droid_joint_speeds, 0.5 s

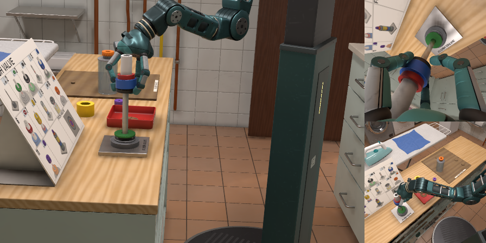R joints -71 8 102 -16 -57 -136, 237 454 166, -5 39 -92, -80 -56 -20, 43, tips 0 -35 152, 16 10 148, -31 18 152. Torso joints 786. Base. Camera -610 1795 618, 43 -84 -32, -88 -46 4

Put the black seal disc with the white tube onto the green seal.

[0.00, -0.04, -0.27, -0.07, 0.30, 0.11, 0.80, 0.000, -0.004, 0.000, 0.005, 0.003, 0.002, -0.007, 0.004, 0.004, 0.000, 0.000, 0.000, 0.000]
